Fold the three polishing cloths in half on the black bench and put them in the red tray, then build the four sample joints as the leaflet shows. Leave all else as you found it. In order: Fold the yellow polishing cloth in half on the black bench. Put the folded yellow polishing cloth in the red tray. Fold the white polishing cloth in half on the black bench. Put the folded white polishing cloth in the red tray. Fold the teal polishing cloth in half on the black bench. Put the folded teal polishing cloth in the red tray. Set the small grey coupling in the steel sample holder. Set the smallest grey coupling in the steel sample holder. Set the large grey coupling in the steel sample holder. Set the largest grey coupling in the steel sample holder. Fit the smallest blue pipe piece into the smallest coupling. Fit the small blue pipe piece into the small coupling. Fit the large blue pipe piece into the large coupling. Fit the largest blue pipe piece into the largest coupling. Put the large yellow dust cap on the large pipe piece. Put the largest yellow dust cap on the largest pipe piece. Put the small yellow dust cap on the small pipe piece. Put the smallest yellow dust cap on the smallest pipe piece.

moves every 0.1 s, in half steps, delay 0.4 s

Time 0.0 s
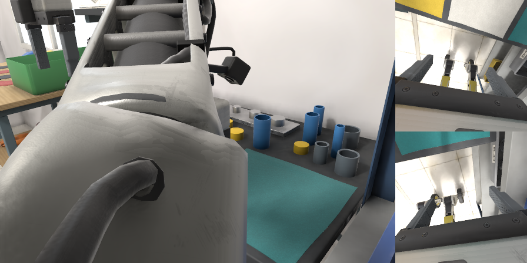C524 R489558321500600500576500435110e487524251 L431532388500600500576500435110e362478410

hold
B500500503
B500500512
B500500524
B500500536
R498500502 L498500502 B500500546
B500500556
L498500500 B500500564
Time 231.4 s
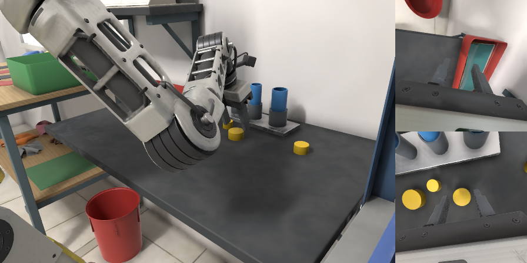C524 R518580427526593527572500430051e489547344 L422564498533588534562453563045e341480471

hold
hold
R500500500
R500500500500500500480
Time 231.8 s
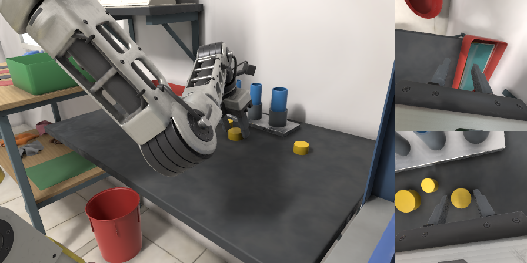C524 R518585428526593527572500430051e488548344 L422564498533588534562453563045e341480471

hold
hold
hold
R500500500
R500500500500500500490
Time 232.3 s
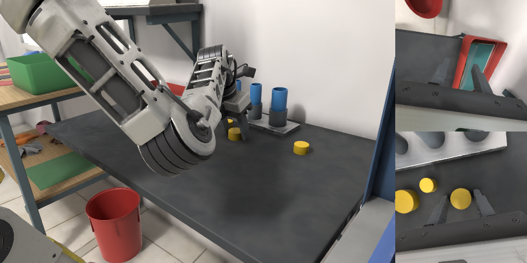C524 R518586427526593527572500430040e487548344 L422564498533588534562453563045e341480471

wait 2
R500476500
R500452500
R500442500
R500444500
R500444502
R502444502
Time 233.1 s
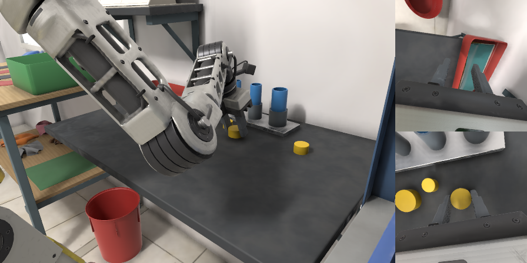C524 R518582428527593527572500430039e488548344 L422564498533588534562453563045e341480471

R500442500
R500442500
R500444500
R502448502
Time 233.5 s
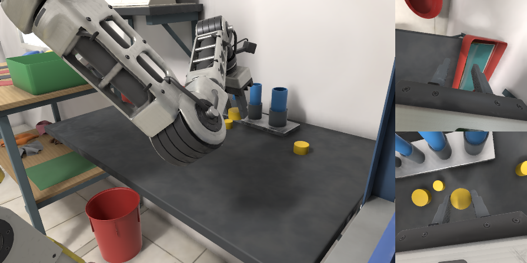C524 R518570428527593527572500430039e491545346 L422564498533588534562453563045e341480471

R508460511
R514474522
R525490541
R537498555
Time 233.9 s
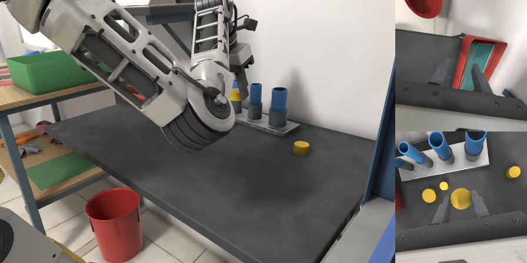C524 R518558428527593527572500430039e495542350 L422564498533588534562453563045e341480471

R542500562
R541500564502500500500
R540500562
R540500561
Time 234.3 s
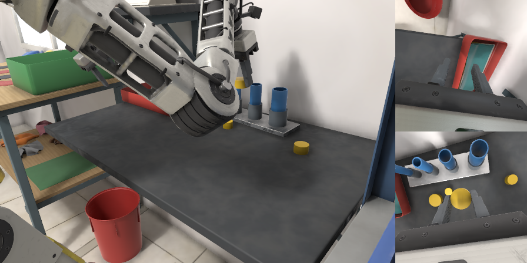C524 R522553434526593526572500430039e497539357 L422564498533588534562453563045e341480471

R532504548
R519508531
R508512513
R503514504
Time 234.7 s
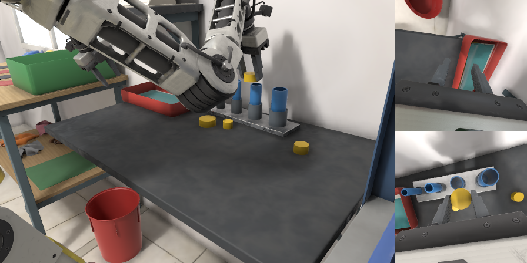C524 R531553447526593527572500430039e498535369 L422564498533588534562453563045e341480471

hold
hold
hold
R500504500
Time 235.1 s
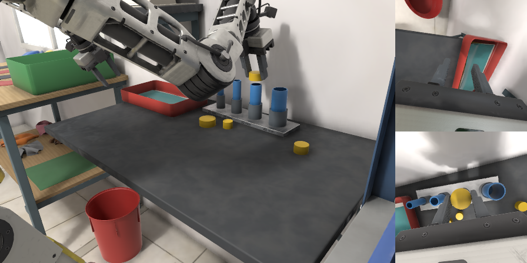C524 R535555453526593527572500430039e498532376 L422564498533588534562453563045e341480471

R500510500
R500512500
R500512500
R500512500
R500512500
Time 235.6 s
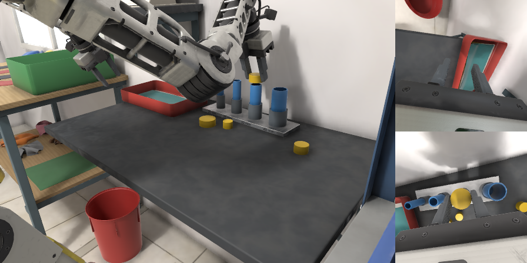C524 R535556453526593527572500430039e497532375 L422564498533588534562453563045e341480471

R500512500
R500510500
R500510498
R500510498
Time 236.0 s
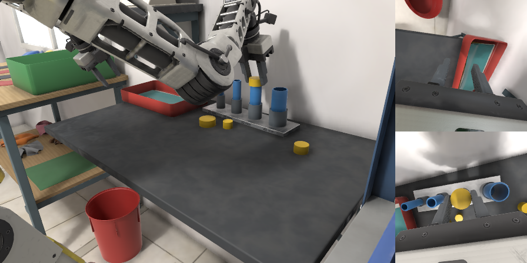C524 R535559453526593527572500430039e497533375 L422564498533588534562453563045e341480471

R500512498
R500514498498500502500
R498516498
R497522496
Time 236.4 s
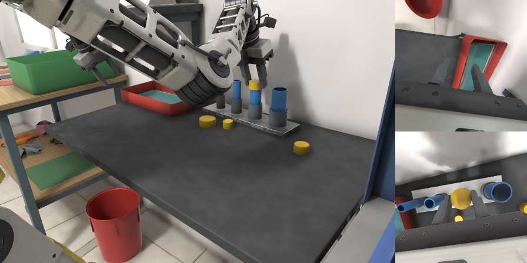C524 R535561453526593527572500430039e496534374 L422564498533588534562453563045e341480471

R497524496496500503500
hold
hold
R498518498
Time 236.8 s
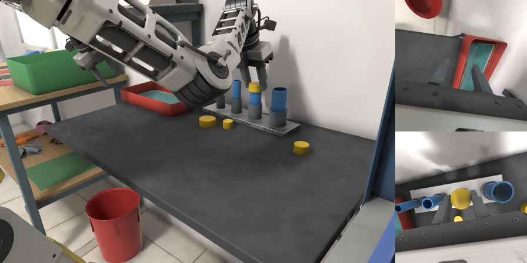C524 R535562453526593527572500430039e496534374 L422564498533588534562453563045e341480471

R498514498498500502500
R500508500
R500504500
R500502500500500500500
R500500500
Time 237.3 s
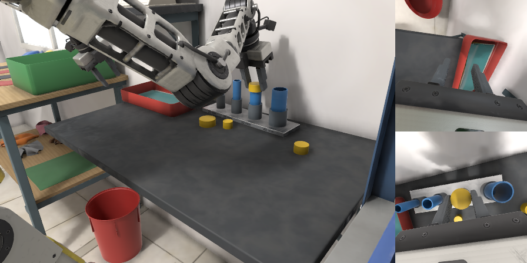C524 R535562453527593527572500430039e496534374 L422564498533588534562453563045e342480471

hold
R500498502
hold
hold
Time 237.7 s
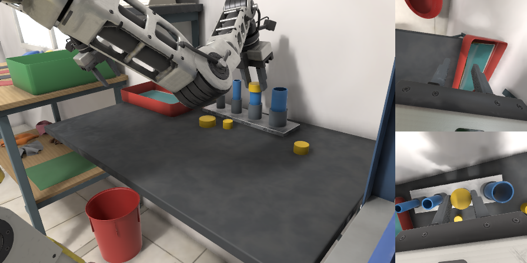C524 R535562453527593527572500430039e496534374 L422564498533588534562453563045e341480471

R500500500
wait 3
R500498500
hold
R500496500
hold
hold
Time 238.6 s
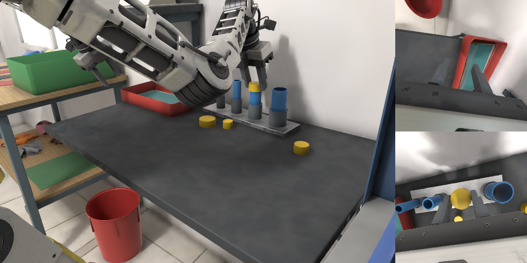C524 R535562453526593527572500430039e496534374 L422564498533588534562453563045e341480471

hold
R500494500
R500486500
R500482500
R500482500
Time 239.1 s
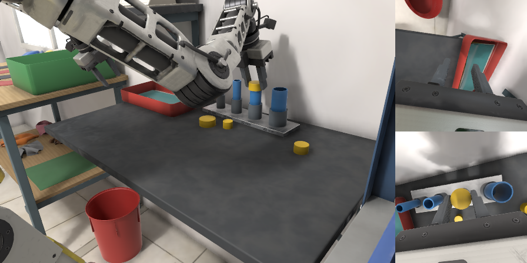C524 R535561453526593527572500430039e496534374 L422564498533588534562453563045e341480471

R500482500
R500484500
R500490500
hold
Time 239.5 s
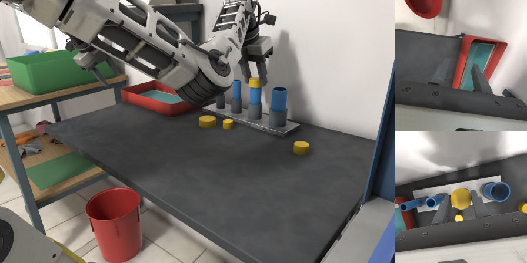C524 R535558453526593527572500430039e497533375 L422564498533588534562453563045e341480471

hold
hold
R500504500
R500510500
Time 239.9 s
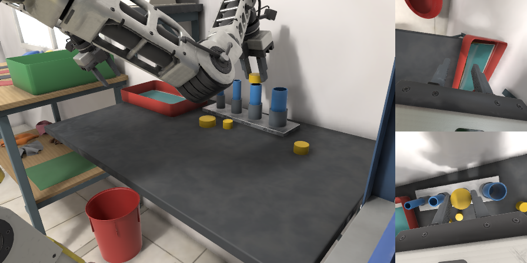C524 R535556453526593527572500430039e497532375 L422564498533588534562453563045e341480471

R500512500
R500512500
R500512500
R500512500
R500512500
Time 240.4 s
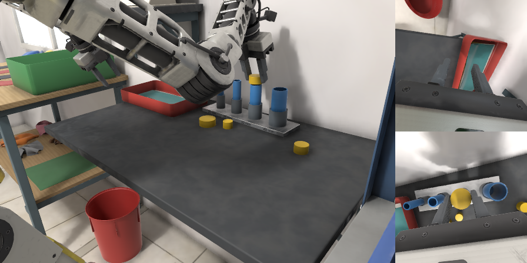C524 R535557453526593527572500430039e497532375 L422564498533588534562453563045e341480471

R500514500
R500514500
R500512500500500500510
R500506500500500500509
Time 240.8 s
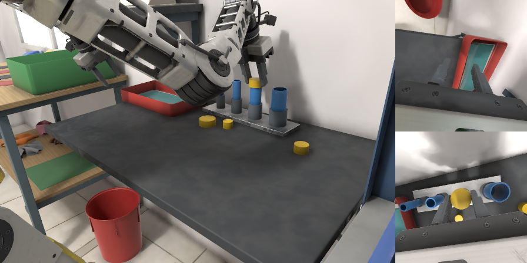C524 R535559453526593527572500430039e497533375 L422564498533588534562453563045e341480471

hold
hold
hold
hold
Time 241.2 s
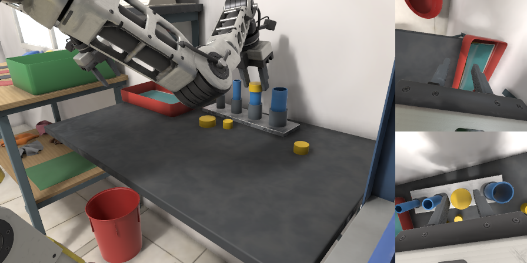C524 R535562453526593527572500430049e496534374 L422564498533588534562453563045e341480471

R500488500
R500476500
R500470500
R500474500500500500476
R502484502
R502494502500500500460
